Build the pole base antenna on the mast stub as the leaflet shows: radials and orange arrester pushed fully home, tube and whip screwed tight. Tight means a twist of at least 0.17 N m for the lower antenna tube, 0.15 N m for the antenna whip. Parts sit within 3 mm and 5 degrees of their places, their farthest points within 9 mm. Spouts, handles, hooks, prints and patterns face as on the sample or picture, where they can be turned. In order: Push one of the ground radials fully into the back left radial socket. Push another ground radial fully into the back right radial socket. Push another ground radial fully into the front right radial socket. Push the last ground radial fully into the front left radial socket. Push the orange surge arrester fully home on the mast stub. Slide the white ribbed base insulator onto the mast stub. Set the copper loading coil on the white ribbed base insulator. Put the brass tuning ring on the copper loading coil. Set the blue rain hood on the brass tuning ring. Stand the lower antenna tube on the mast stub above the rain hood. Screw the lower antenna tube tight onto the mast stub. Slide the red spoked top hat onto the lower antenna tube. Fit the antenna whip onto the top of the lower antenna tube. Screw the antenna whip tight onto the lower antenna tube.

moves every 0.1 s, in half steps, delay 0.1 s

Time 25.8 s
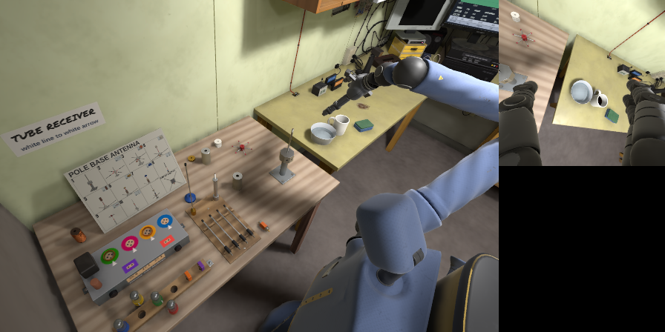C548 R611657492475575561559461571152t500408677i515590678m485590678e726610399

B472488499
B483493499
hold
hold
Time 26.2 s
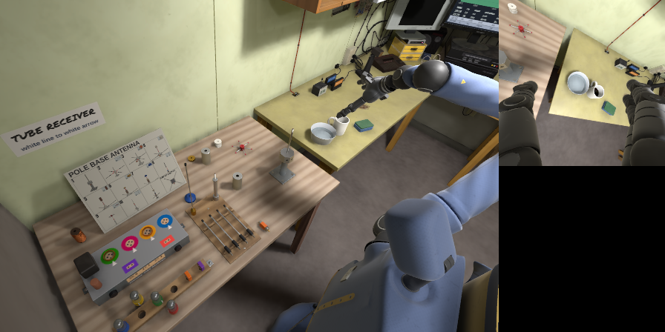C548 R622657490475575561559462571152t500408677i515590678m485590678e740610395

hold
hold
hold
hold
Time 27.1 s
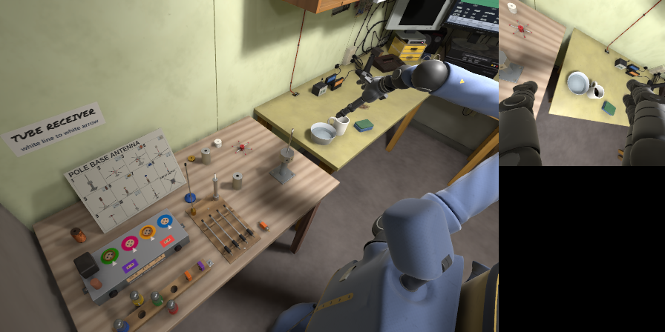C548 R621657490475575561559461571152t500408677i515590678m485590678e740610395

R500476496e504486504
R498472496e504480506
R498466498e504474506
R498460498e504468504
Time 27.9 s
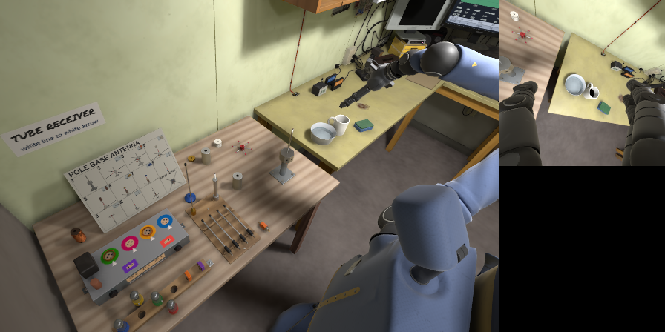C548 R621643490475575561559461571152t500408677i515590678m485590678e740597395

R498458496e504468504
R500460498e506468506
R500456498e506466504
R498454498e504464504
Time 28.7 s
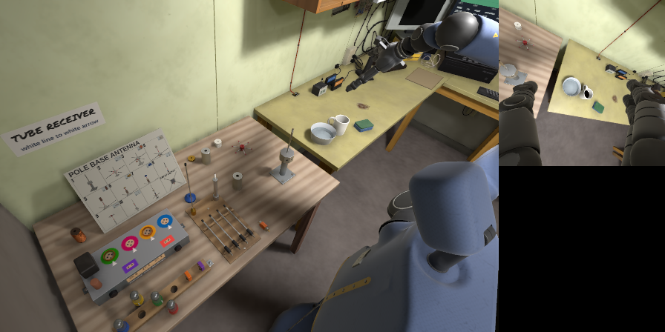C548 R621625490475575561559461571152t500408677i515590678m485590678e740579394

R498456498e504466506
R498456498e504464504
R498460496e506468504
R500454496e504466504
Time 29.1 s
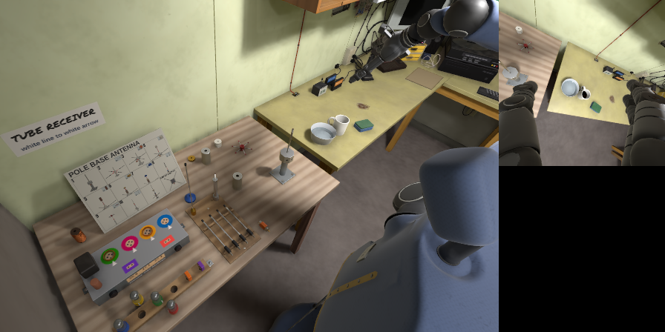C548 R621615490475575561559461571152t500408677i515590678m485590678e740569395

R500454498e504466504
R498458498e504468504
R498462498e506470506
R498458496e506468506
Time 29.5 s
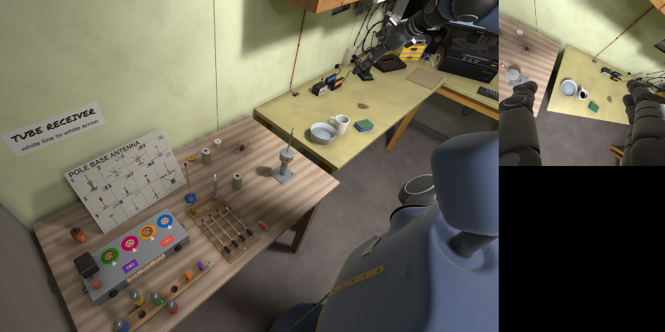C548 R621607490475575561559461571152t500408677i515590678m485590678e740561394

R500456496e506466504
R500454496e504464504
R498456498e504466506
R498454498e504466504
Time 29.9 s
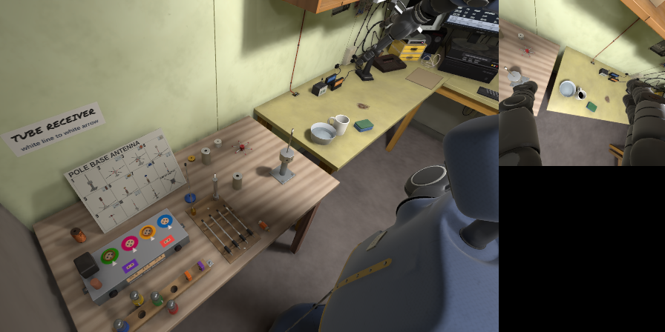C548 R622597490475575561559461571152t500408677i515590678m485590678e740552395

R498458498e504468504
R498460496e506470504
R498460496e506470504
R500458498e506468504
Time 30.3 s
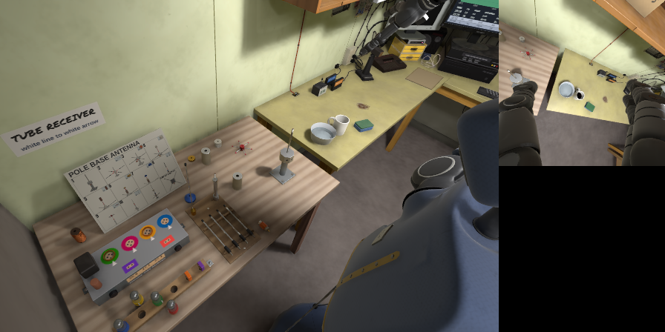C548 R621589490475575561559461571152t500408677i515590678m485590678e740543395

R500458498e506468506
R498456496e504466504
R498456496e504466504
R498456496e504468504
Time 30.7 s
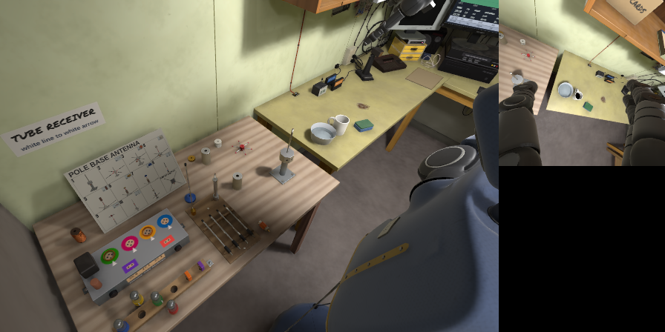C548 R621581490475575561559461571152t500408677i515590678m485590678e740534395

R498458498e506470506
R500460498e506468506
R500456498e506466504
R498456496e504468504
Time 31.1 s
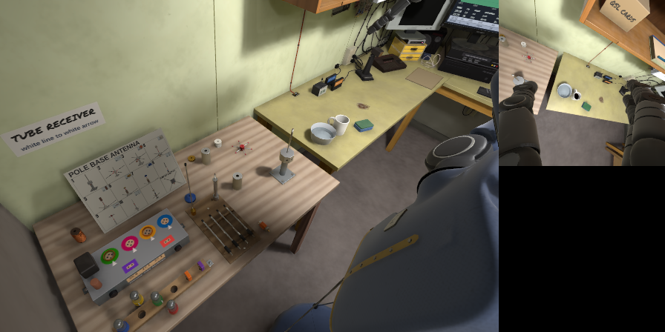C548 R621571490475575561559461571152t500408677i515590678m485590678e740525395

R498458496e504470504
R498462496e506470506
R498464496e508470508
R498470498e508474508
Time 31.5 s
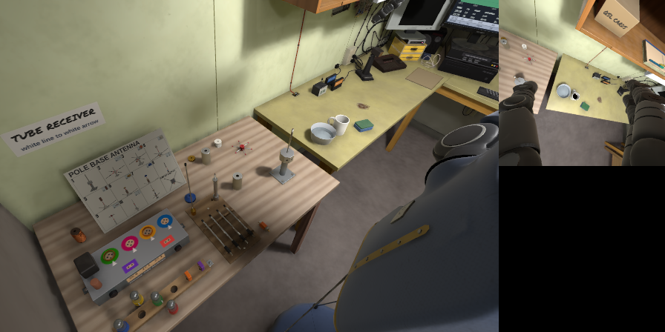C548 R621562490475575561559461571152t500408677i515590678m485590678e740516395

R500476498e506482506
R500482496e506492506
R498488496
hold
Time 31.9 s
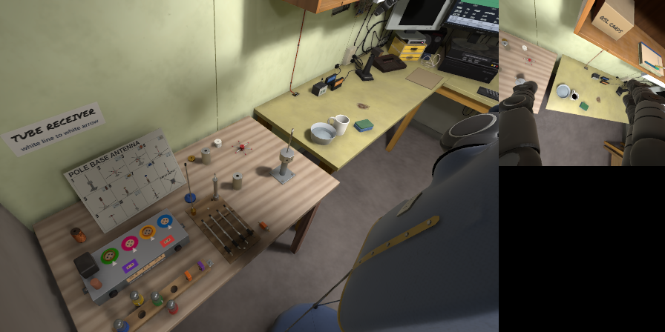C548 R622558490475575561559461571152t500408677i515590678m485590678e740511395

hold
R498492496
R498478496e506490504
R500462496e506472504
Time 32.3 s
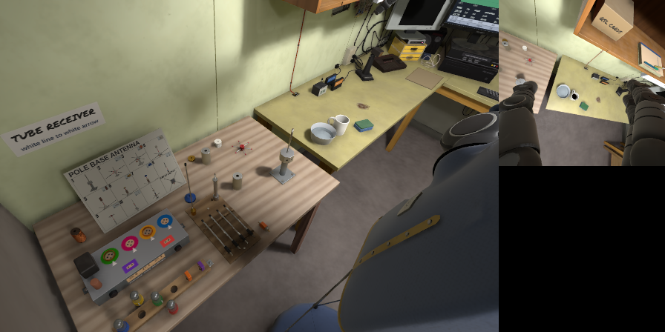C548 R621557490475575561559461571152t500408677i515590678m485590678e740510395

R500452496e506462504
R498454496e504464506
R498460498e506472506
R498474498e506484506
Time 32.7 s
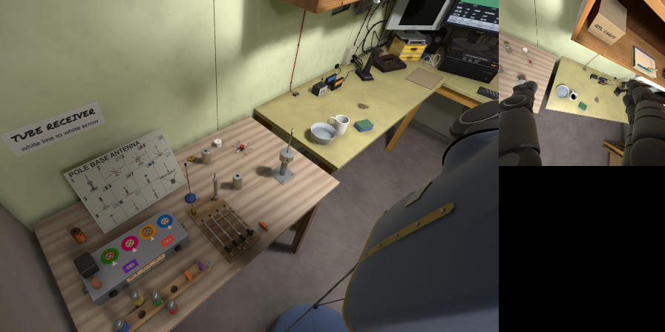C548 R621547490475575561559461571152t500408677i515590678m485590678e740501395

hold
hold
hold
hold
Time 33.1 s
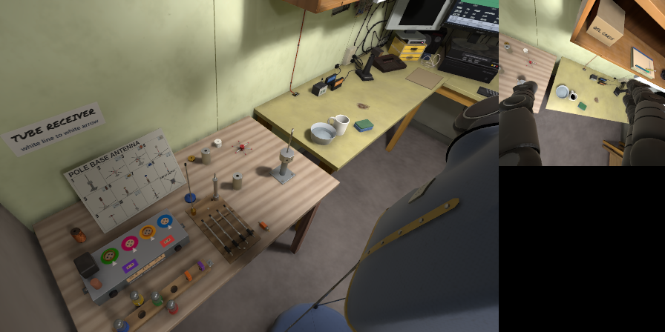C548 R621546490475575561559461571152t500408677i515590678m485590678e740499395

hold
R490524486490496512500t500508500i500492500m500492500
R480556478480492524500t500512500i500488500m500488500e550588542
R474582474470488530500t500511500i500489500m500489500e556600536
R468596468462486536500t500509499i500490499m500490499e552586508
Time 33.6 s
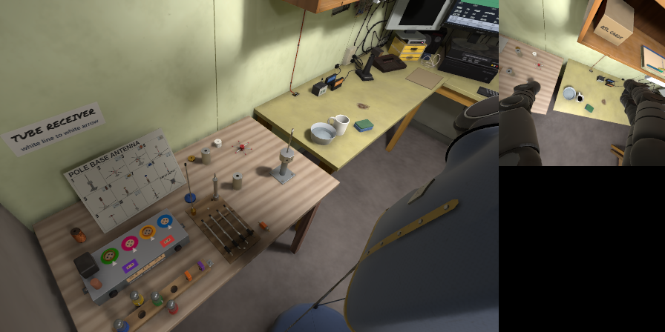C548 R619551488467577555560472575144t500416677i515582679m485582679e745507399

R460602462458488538500t500507499i500489499m500489499e548592514
R454604456456488536500t500506500i500489500m500489500e544618544
R450604456454488532500t500506500i500488500m500488500
R448604462454490528500t500507500i500488500m500488500
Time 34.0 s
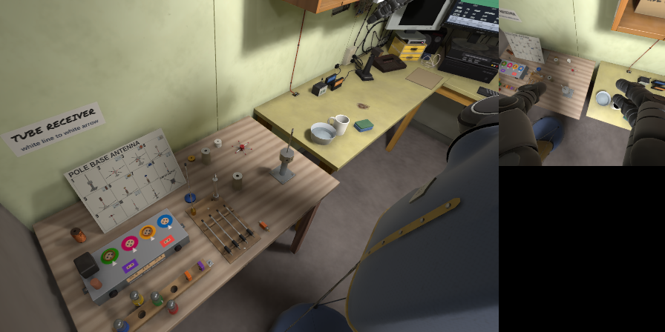C548 R611574480443577527555512583120t500426677i515569678m485569678e755528405

R446602464454492524500t500508500i500488500m500488500
R442602460454492524500t500508500i500488500m500488500
R438602455454494520500t500509500i500488500m500488500
R434608451454494518500t500509500i500488500m500488500
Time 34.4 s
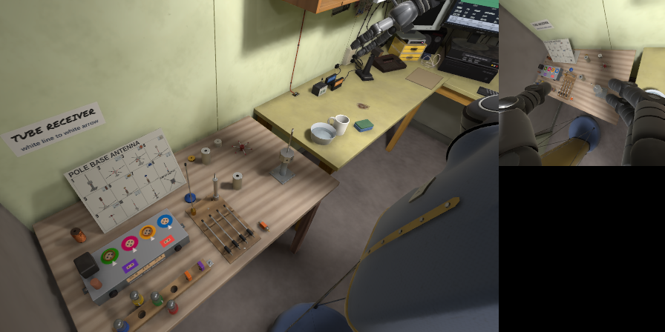C548 R599597471427568496543550575097t500435677i515554678m485554678e758550418

R430610449454496514500t500510500i500488500m500488500
R428608449456498510500t500509500i500488500m500488500
R428604449462500504500t500509500i500488500m500488500e457544574
R428604445466500500500t500512500i500488500m500488500e449544578
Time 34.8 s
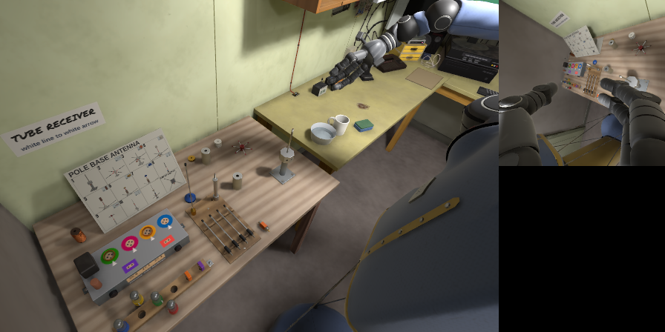C548 R583620460421554471534577554070t500447677i515540678m485540678e751561433

R428602441468502494500t500512500i500488500m500488500e439542581
R429602439472502488500t500512500i500488500m500488500e427542585
R427600439476500484500t500512500i500488500m500488500e421552587
R427600437480500482500t500512500i500495500m500495500e411560583
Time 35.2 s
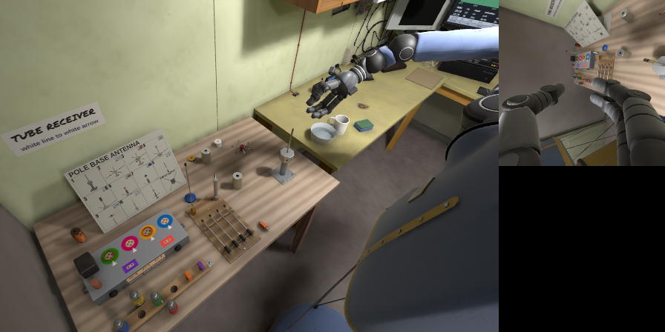C548 R567643447423548458537587533042t500460677i515525678m485525678e737572452

R429596437484500478500t500513500i500495500m500495500
R431592437488498474500t500513500
R433590437494498472500t500503499i500496499m500496499
R437584439498496470500t500510496i500491497m500491497
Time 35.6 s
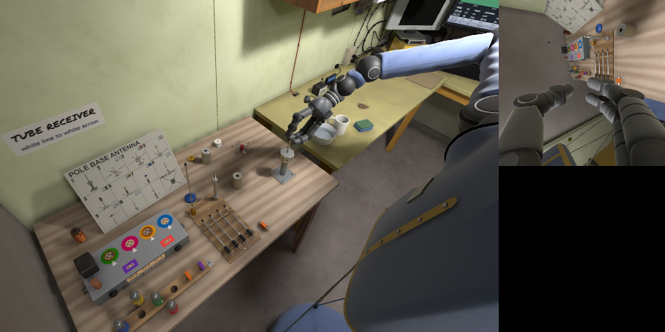C548 R551665434432554450550584522019t500476677i515518678m485518678e715587471

R440582441502494470500t500503499i500498499m500498499e380566557
R442578446506494470500t500510497i500495498m500495498
R446574446508494470500t500496502i500505502m500505502
R450572448512494472500t500498501i500502501m500502501
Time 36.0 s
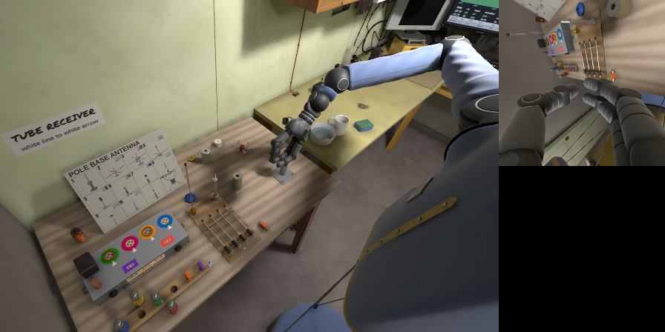C548 R537685422448567447566571524007t500483675i515513676m485513676e688602484

R452570450516494472500t500497503i500505502m500505502
R454568450518492472500t500500501e354542521
R458566450520492474500
R458564452522492476500
